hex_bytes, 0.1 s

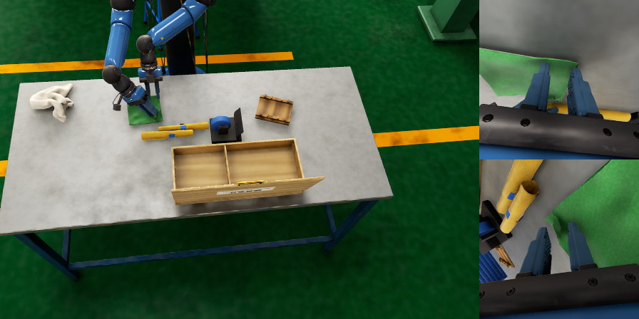R -258 1420 986, 62 75 -23, -70 67 26, 26. L -262 1427 1076, 8 88 -46, 98 0 18, 27. Base. Camera 2312, 7 88 48, 100 -8 0

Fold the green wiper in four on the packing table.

8028048067F77FC803BA18037FE80B800800800B6C800800800
